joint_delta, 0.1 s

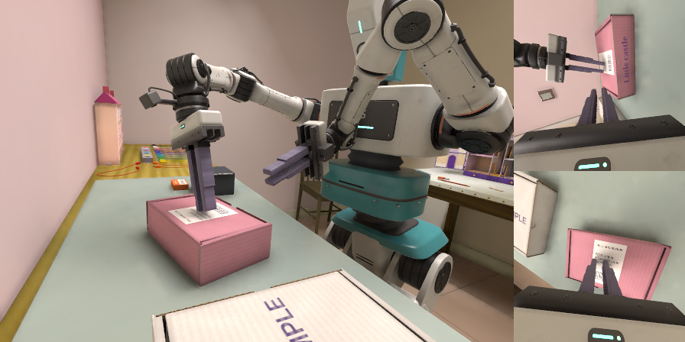R joints 107 11 -109 58 -53 76 34, 568 -12 899, -4 31 -95, 12 -94 -31, 15. L joints 126 -8 -116 130 -123 102 57, 439 22 952, 94 12 -32, -32 -4 -95, 12. Torso joints 249. Base. Camera 767 433 1072, -56 -80 -21, -82 56 6

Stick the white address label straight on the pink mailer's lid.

R495504498509497493503500 L499500499499499499500500 B500500500
